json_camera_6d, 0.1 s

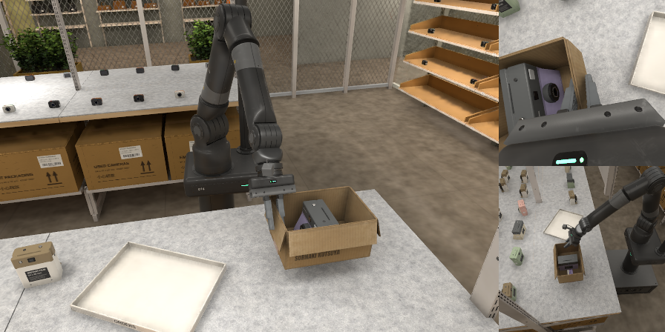R 68 146 900, 12 99 -12, -98 10 -17, 16. Camera 718, -3 -87 -49
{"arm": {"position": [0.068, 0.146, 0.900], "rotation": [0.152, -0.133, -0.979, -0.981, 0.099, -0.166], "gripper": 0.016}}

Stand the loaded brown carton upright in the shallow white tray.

{"arm": {"position": [0.010, 0.147, 0.897], "rotation": [0.083, -0.127, -0.988, -0.992, 0.086, -0.094], "gripper": 0.011}}
